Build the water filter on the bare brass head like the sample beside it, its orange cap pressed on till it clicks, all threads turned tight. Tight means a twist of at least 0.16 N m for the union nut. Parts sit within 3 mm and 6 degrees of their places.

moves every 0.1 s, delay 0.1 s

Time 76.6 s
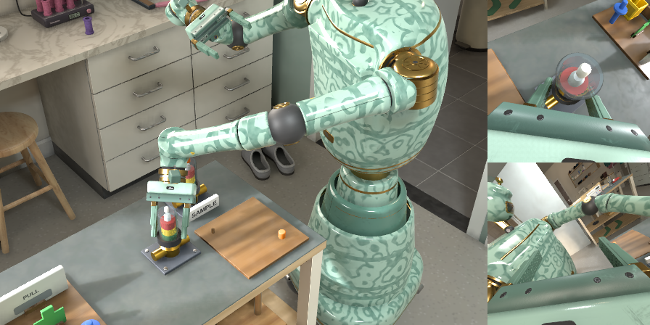C538 R492694629565507425429540442110e495732715 L454769524494575434400499508059e523702547

L500500499500517500500
L499500499500527500500
L499500499500534500500
L498500500500537500500
L498500500500537500500
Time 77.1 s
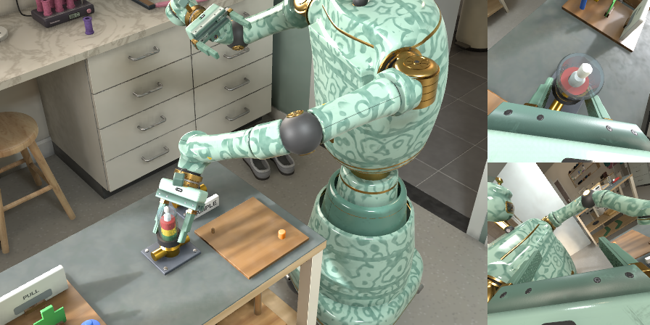C538 R492694629565507424429540442110e495732715 L453769524465574443414499550059e529697531

L498500500500537500500
L498500501500538500500
L499500501500538500500e527497473
L499500501499538501500
L500501502499538500500
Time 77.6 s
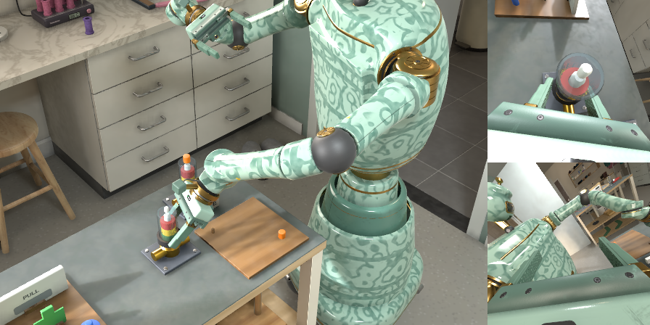C538 R492694629565507424429540442110e495732715 L452769524437575479467499594059e544695512

L500500502500533500500
L499500502500525500500e503494497
L499499502500520500500e503502498
L498498503500519501500
L497498503500520502500
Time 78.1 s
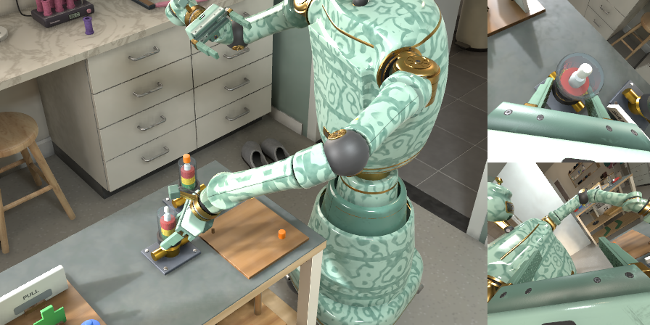C538 R492694629565507425429540442110e495732715 L452769525435575513519499598059e550693507

L497497503500521502500
L497497503500522502500e503529502
L497497503500524502500e497528508
L498497503499528502500
L498497503500529502500
